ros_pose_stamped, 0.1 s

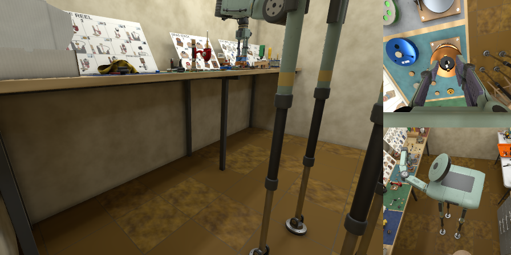R 729 -371 892, 0 0 -100, -100 1 0, 38. Base. Camera -223 732 802, 78 -55 -30, -58 -81 -2
pose: {position: {x: 0.7289, y: -0.3709, z: 0.8916}, orientation: {x: -0.703, y: 0.711, z: -0.001, w: 0.002}}
gripper: {position: 0.0381}
base: {forward: 0.0000, left: 0.0000, turn_left: 0.000}

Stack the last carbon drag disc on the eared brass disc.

pose: {position: {x: 0.7289, y: -0.3709, z: 0.8918}, orientation: {x: -0.704, y: 0.711, z: -0.001, w: 0.002}}
gripper: {position: 0.0487}
